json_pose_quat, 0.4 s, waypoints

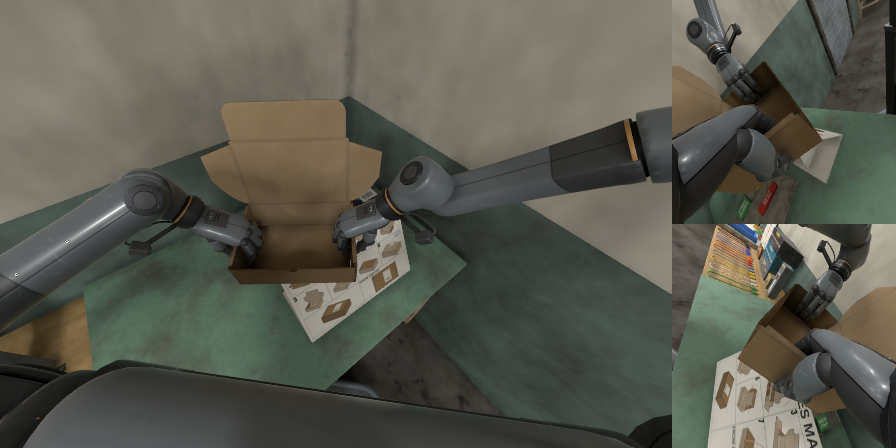R 420 4 1109, -1 3 -100, -12 99 3, 4, tips 17 39 123, 25 59 124, 6 59 125, -14 60 120. L 372 250 1108, 1 -2 -100, -12 99 -2, 4, tips 17 -39 122, 25 -59 124, 6 -60 124, -14 -60 120. Base. Camera 126 9 1589, 60 7 -80, 12 -99 0
{"right": {"position": [0.420, 0.004, 1.109], "rotation": [0.003, 0.063, -0.998, -0.016], "gripper": 0.004, "thumb": [0.017, 0.039, 0.123], "index": [0.025, 0.059, 0.124], "middle": [0.006, 0.059, 0.125], "ring": [-0.014, 0.060, 0.120]}, "left": {"position": [0.372, 0.250, 1.108], "rotation": [0.003, -0.062, 0.998, -0.012], "gripper": 0.004, "thumb": [0.017, -0.039, 0.122], "index": [0.025, -0.059, 0.124], "middle": [0.006, -0.060, 0.124], "ring": [-0.014, -0.060, 0.120]}, "base": [0.000, 0.000, 0.000]}

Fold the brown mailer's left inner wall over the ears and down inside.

{"right": {"position": [0.418, 0.005, 1.110], "rotation": [0.001, 0.059, -0.998, -0.015], "gripper": 0.000, "thumb": [0.022, 0.065, 0.111], "index": [0.024, 0.048, 0.120], "middle": [0.006, 0.051, 0.121], "ring": [-0.014, 0.055, 0.119]}, "left": {"position": [0.371, 0.248, 1.110], "rotation": [0.009, -0.064, 0.998, -0.015], "gripper": 0.000, "thumb": [0.020, -0.059, 0.113], "index": [0.024, -0.048, 0.119], "middle": [0.006, -0.055, 0.121], "ring": [-0.014, -0.059, 0.119]}, "base": [0.081, 0.000, 0.001]}
